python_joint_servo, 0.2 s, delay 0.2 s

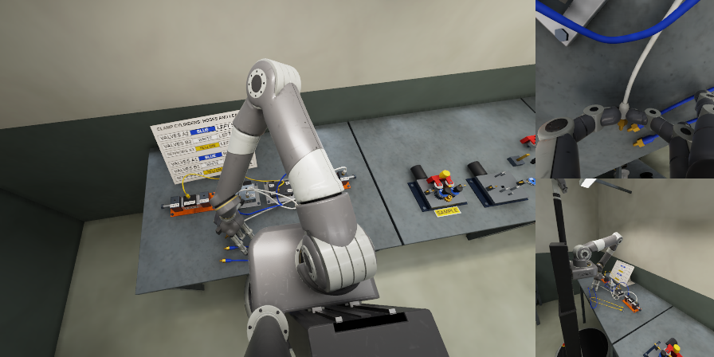R joints -9 68 35 129 -112 29 -105, 260 278 28, -13 8 -99, -65 -76 2, 6, tips 0 -17 157, 30 110 168, 0 12 159, -30 101 174. Torso joints 982. Base. Head -7 62. Camera 4 149 982, 47 -6 -88, -13 -99 0
arm.servo_j([-0.162, 1.182, 0.611, 2.246, -1.948, 0.509, -1.827])
arm.gripper.move(0.006)
arm.move_thumb(0.000, -0.017, 0.157)
arm.move_index(0.030, 0.110, 0.168)
arm.move_middle(0.000, 0.012, 0.159)
arm.move_ring(-0.030, 0.101, 0.174)
torso.move(0.982)
base.move(0.000, 0.000, 0.000)
head.move(-0.127, 1.082)

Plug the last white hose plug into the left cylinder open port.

arm.servo_j([-0.158, 1.191, 0.767, 2.185, -1.896, 0.594, -1.481])
arm.gripper.move(0.000)
arm.move_thumb(0.000, -0.005, 0.150)
arm.move_index(0.030, 0.100, 0.175)
arm.move_middle(0.000, -0.006, 0.148)
arm.move_ring(-0.030, 0.097, 0.175)
torso.move(0.981)
head.move(-0.130, 1.081)
